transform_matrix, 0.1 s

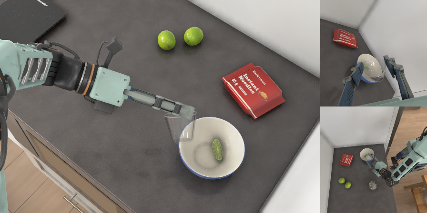R 537 82 161, 48 -80 -36, -29 -54 79, 65. Camera 195 -100 857, 41 27 -87, 61 -79 5
matrix: 0.828 -0.291 0.480 0.537 0.274 -0.536 -0.798 0.082 0.490 0.792 -0.364 0.161; gripper: 0.065

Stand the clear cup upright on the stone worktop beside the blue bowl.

matrix: 0.649 -0.595 0.474 0.530 -0.005 -0.626 -0.779 0.104 0.761 0.504 -0.410 0.156; gripper: 0.061
